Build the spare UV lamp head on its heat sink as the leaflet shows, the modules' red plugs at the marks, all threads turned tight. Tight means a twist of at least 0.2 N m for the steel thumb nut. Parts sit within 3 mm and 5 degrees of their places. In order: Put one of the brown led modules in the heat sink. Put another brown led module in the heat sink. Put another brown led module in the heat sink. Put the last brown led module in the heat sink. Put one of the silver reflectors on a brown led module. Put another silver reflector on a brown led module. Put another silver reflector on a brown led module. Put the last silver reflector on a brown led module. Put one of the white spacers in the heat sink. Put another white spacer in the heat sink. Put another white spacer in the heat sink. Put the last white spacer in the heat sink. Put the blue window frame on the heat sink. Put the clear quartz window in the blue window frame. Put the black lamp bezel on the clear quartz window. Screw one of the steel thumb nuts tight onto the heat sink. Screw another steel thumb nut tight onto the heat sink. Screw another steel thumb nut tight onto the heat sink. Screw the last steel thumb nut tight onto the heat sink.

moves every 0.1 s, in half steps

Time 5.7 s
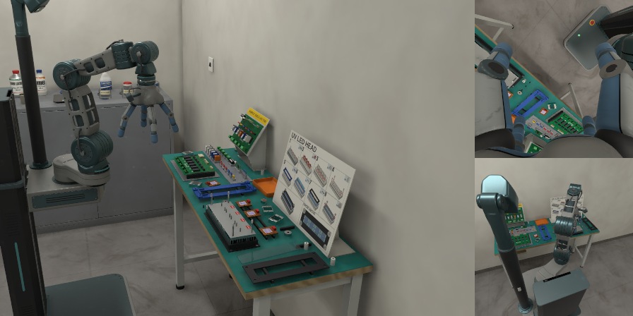C521 R424618614500600500462500593160t500407658i593500658m500593658r407500658e358575631

hold
B504500496
B515500485
B529499470
B542498456
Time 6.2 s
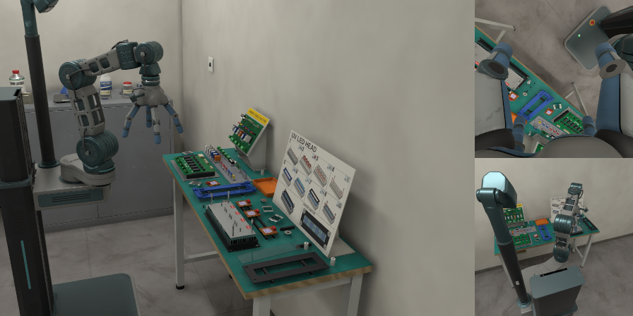C521 R430618611500600500468500595160t500407658i593500658m500593658r407500658e363575632

B551498447
R502500498 B557497443
R500500498 B559497440
B557497442
B551497449
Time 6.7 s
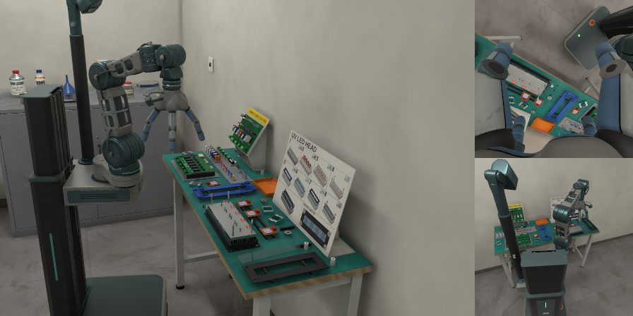C521 R449618597500600500490500599160t500407658i593500658m500593658r407500658e387575632

B541498459
B529499474
B514500488
R498498502
hold
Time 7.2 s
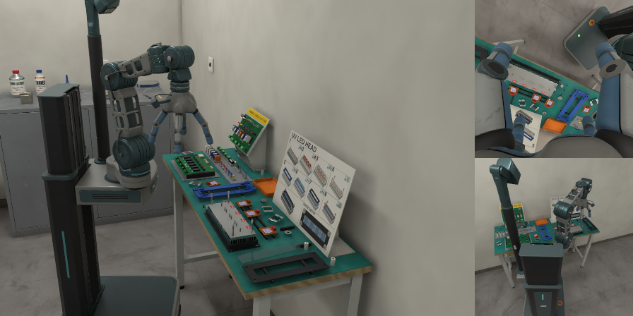C521 R454618592500600500497500600160t500407658i593500658m500593658r407500658e398575631

hold
hold
hold
R507516511500502500500t500502500i498500500m500498500r502500500
R519536524500506500500t500512500i488500500m500488500r512500500
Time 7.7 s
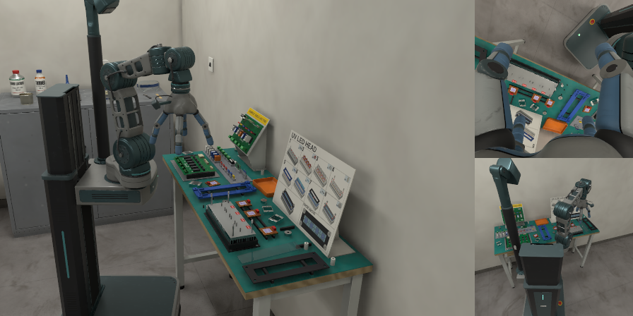C521 R456620594500600500498500600160t500408658i592500658m500592658r408500658e398575631

R531556540500518500500
R538568548500530498500t500511499i489500499m500489499r511500499e507506525
R536562544500536498500t500511499i490500499m500490499r510500499e527506553
R529550537500536500500t500512500i489500500m500489500r511500500e537506568
R524544533500536500500t500513500i488500500m500488500r512500500e531504553
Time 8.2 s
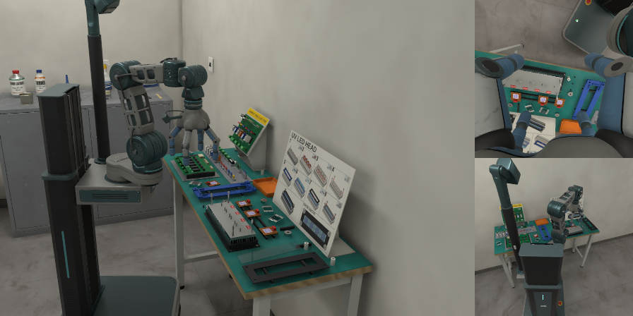C521 R464635604500600500526500597125t500429657i573500657m500573657r427500657e403576641

R526550533500546500500t500513500i488500500m500488500r512500500e520502532
R531556539500560498500t500512500i488500500m500488500r512500500
R536562544500570498500t500512500i488500500m500488500r512500500
R534562544500574500500t500512500i488500500m500488500r512500500
R533560542500578500500t500512500i488500500m500488500r512500500
